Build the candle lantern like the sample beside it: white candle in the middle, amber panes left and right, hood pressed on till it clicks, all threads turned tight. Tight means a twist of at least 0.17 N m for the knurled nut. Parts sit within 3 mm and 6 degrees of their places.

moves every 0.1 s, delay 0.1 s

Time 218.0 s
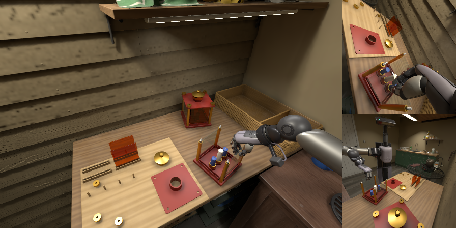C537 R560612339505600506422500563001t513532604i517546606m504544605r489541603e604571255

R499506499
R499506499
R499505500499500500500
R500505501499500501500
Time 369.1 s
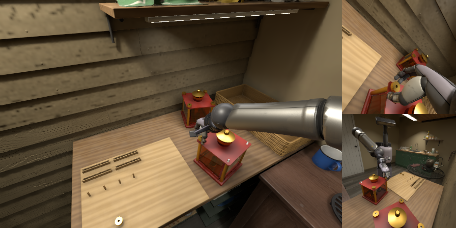C537 R528608354501600498475502597031t512517605i520561606m505561605r492534553e572533276

R501499500501443501500
R501499500500439501500
R501499500500434500500
R499499499501430501500
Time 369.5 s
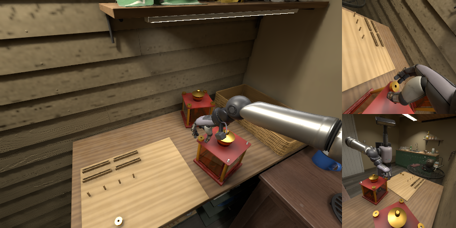C537 R528608355501600499416502554031t512517605i520561606m505561605r492534555e584555282

R498499499501429501500e465526538
R498499499500429502500
R499499499500430501500t500504499i500496499m501498500
R498499498500447501500t500506499i500493499m501495500
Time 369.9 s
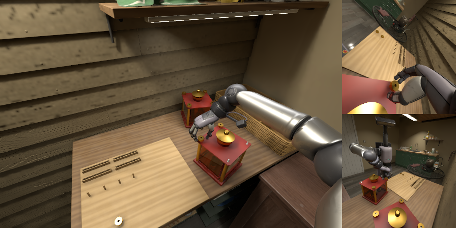C537 R528608355501600500401501486031t512517605i520561606m505561605r492534555e575562292

R498498498t500505500i500494500
Rt500504500i500496500m500495500
R501499498500500499500t500503500i500496500m500495500
R500499499500519499500t500498500i500495500m500495500
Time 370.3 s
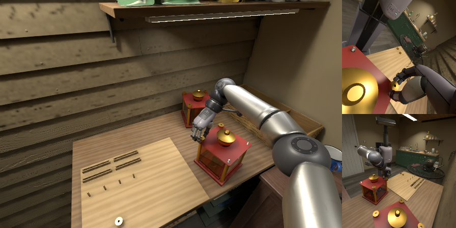C537 R528608354500600500418500443020t512522604i520554605m506556605r492534555e563564299

R499500500500542499500i500499500m500497500e542493477
R500499499500560499500t501505499i499498499m500499499
R501499499501568500500t501511498i499496498m499497498r500500498
R500498499501571500500t502514497i499494498m499495498
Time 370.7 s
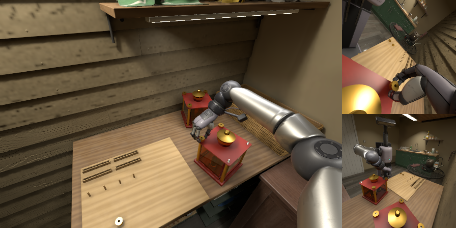C537 R528608355501600500403501476020t512521604i520553606m506554605r492534555e573562293

R498498499501571501500t501511497i499493498m499493497r500500498e533474461
R498498500501568501500t501509497r500500498
R497499500501564501500r500500498
R497499500501560501500t501510497r500500498
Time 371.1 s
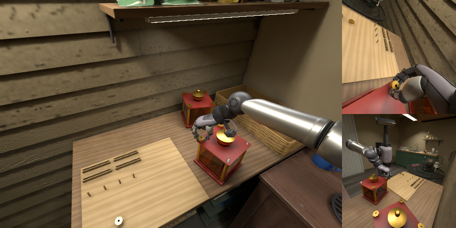C537 R528608355502600499416502554016t513525604i520553605m505554605r492534553e584554281

R498499499501558501500r500500498
R499498499501558501500t501509498i499496499m500496499r500500498
R500498499501561500500t502511498r500500498
R500498499501564499500t502511497m500494498r500501498
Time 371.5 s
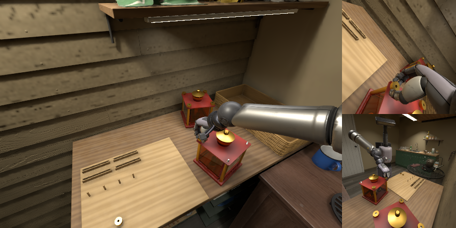C537 R528608355500600499476501597017t511524604i520552605m505554605r492534550e566529276

R500498500501568499500i499495498r500501498e416473503
R500499500501570499500
R500499500501571499500t502508498m500494498r500501499
R500499499501569499500i499496499m500495498e448514520
